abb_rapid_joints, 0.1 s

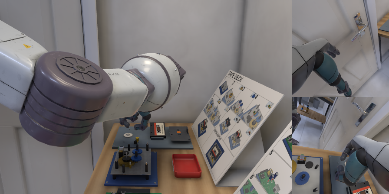R joints 21 58 -7 81 99 -84 -85, 541 -545 880, 2 7 -100, 20 98 8, 8, tips 24 38 133, 26 78 135, 9 54 93. L joints 15 -13 -39 140 -33 -115 14, 412 -63 1054, 0 0 -100, -100 0 0, 119, tips 21 13 152, 30 -130 154, 6 -130 154. Torso joints 552. Camera -201 -844 1215, 92 30 -26, 31 -95 -1
T_ROB_R: MoveAbsJ [20.5,58.0,-6.8,80.7,99.3,-84.5,-85.1], vmax, fine, tool0;
T_ROB_R: g_MoveTo 7.7;
T_ROB_R: Set_thumb [24.3,38.3,133.3];
T_ROB_R: Set_index [26.1,78.4,135.2];
T_ROB_R: Set_middle [8.8,54.4,92.7];
T_ROB_L: MoveAbsJ [14.8,-13.3,-39.4,139.7,-33.4,-115.4,14.2], vmax, fine, tool0;
T_ROB_L: g_MoveTo 119.0;
T_ROB_L: Set_thumb [21.4,13.5,151.9];
T_ROB_L: Set_index [29.9,-129.6,153.6];
T_ROB_L: Set_middle [5.8,-130.1,154.5];
Set_torso [552.3];

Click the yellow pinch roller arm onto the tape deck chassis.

T_ROB_R: MoveAbsJ [27.5,56.2,-11.7,76.0,98.1,-91.4,-92.4], vmax, fine, tool0;
T_ROB_R: g_MoveTo 8.2;
T_ROB_R: Set_thumb [24.3,38.4,133.3];
T_ROB_R: Set_index [26.2,78.4,135.4];
T_ROB_R: Set_middle [8.8,54.6,92.0];
T_ROB_L: MoveAbsJ [14.8,-13.4,-39.3,139.7,-33.3,-115.4,14.2], vmax, fine, tool0;
